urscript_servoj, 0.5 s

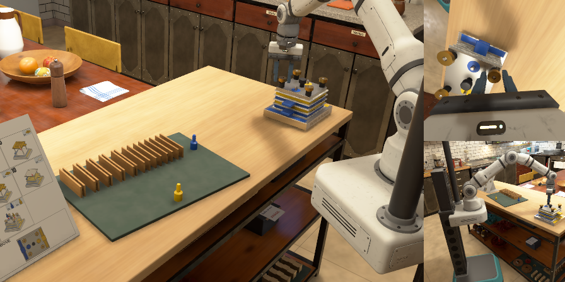R joints 3 52 72 -1 57 -150, 725 -32 141, -1 -1 -100, 54 84 -1, 35. Torso joints 550. Base. Camera -692 854 775, 80 -36 -48, -38 -92 5
servoj([0.0451, 0.9058, 1.2496, -0.0099, 0.9963, -2.6149])
rq_move(174)
set_torso([0.550])
set_base([0.000, 0.000, 0.0000])

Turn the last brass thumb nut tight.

servoj([0.0450, 0.9054, 1.2494, -0.0121, 0.9976, -2.6096])
rq_move(255)
